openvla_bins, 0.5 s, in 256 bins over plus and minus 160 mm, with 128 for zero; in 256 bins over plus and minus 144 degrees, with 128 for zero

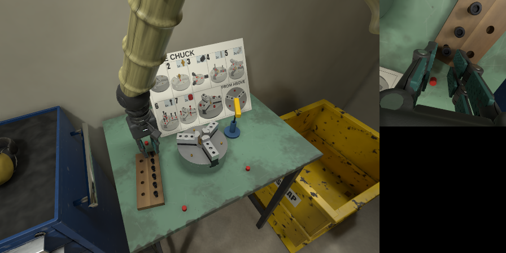R -142 74 684, 3 69 72, -89 35 -30, 28. Camera 582, -4 -70 -71

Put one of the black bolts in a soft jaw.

128 128 128 128 128 128 0
